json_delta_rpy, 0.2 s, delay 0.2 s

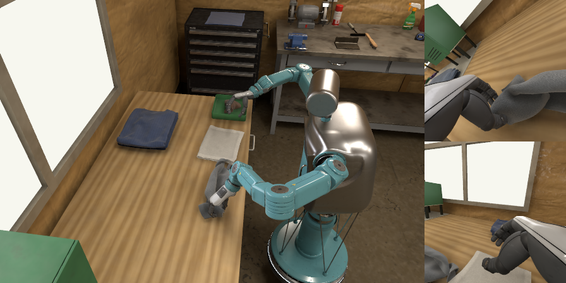R 504 -205 1032, 20 65 -73, 97 -3 25, 39, tips 15 20 124, 21 74 125, 4 74 125. L 513 289 865, -4 -4 -100, -75 -66 5, 32, tips 15 -24 125, 21 -70 125, 4 -70 125. Base. Camera 409 1161 1979, 12 -76 -64, -99 -16 1

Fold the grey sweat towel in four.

{"left": {"position": {"x": 0.5, "y": 1.9, "z": 0.4}, "rotation": {"roll": 0.0, "pitch": 0.0, "yaw": -0.7}, "grip": 0.45, "thumb": {"thumb_x": 0.4, "thumb_y": 2.2, "thumb_z": 0.0}, "index": {"index_x": 0.0, "index_y": -1.9, "index_z": 0.0}, "middle": {"middle_x": 0.0, "middle_y": -1.8, "middle_z": 0.0}}}
